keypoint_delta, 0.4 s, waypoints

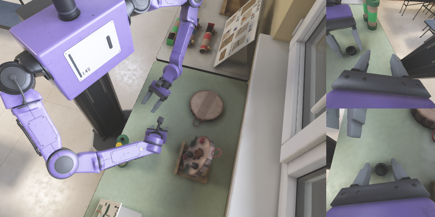R -43 1018 453, 10 74 66, 99 0 -15, 58. L -93 964 553, -58 57 -59, -72 -1 70, 58. Base. Camera 1041, -2 87 49, 100 2 0

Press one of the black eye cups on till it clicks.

R500501500536498495465498505 L500500500 B500500500
